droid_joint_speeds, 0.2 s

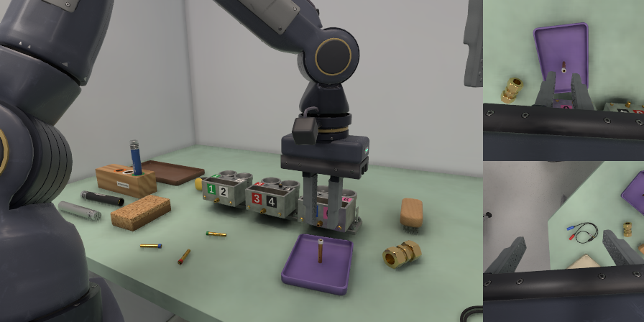R joints -38 26 -7 79 -14 86 34, 439 -45 288, 0 0 -100, 0 100 0, 110. L joints -3 26 -2 107 -26 50 59, 438 226 81, 0 0 -100, -65 76 0, 22. Torso joints 466. Camera 212 -166 294, 25 93 -27, 96 -27 -4

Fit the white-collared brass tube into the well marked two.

[0.00, 0.00, 0.00, 0.00, 0.00, 0.00, 0.00, 0.00, 0.02, 0.09, -0.03, 0.04, -0.03, -0.13, 0.02, 0.80, 0.000]
